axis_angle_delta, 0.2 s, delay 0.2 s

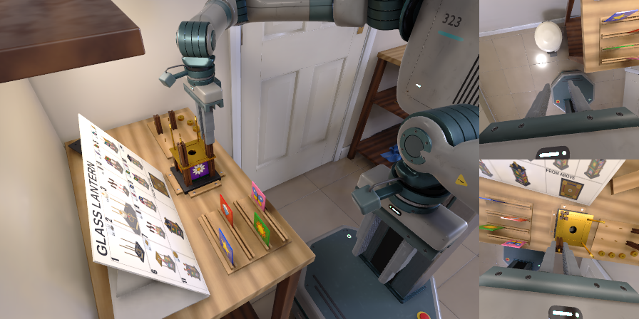R 520 -336 161, -1 1 -100, 8 -100 -1, 17. L 406 141 178, 0 0 -100, 6 -100 0, 46. Base. Camera 719 265 630, -33 -67 -66, -90 45 -1

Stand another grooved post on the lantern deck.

right position: 0.0 0.0 -0.1; rotation: 0.97 -0.11 0.20 0.1; gripper: 3.6
left position: 0.0 0.0 0.0
base: 0.0 0.0 0.0
